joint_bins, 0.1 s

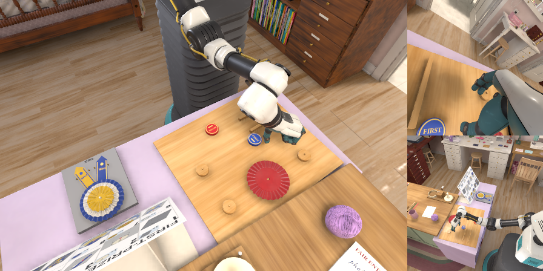R joints 54 -4 57 31 -90 -62, 640 -93 62, 4 1 -100, 35 94 2, 62, tips 15 8 124, 23 86 126, 6 85 125, -10 40 66, -21 39 60. Torso joints 336. Base. Camera 883 -484 693, -49 26 -84, 49 87 -2

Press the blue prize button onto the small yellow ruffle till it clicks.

116 132 150 132 120 134 166 128 128 128 128 128 128 128 128 128 128 128 128 128 128 128 128 128 128 128
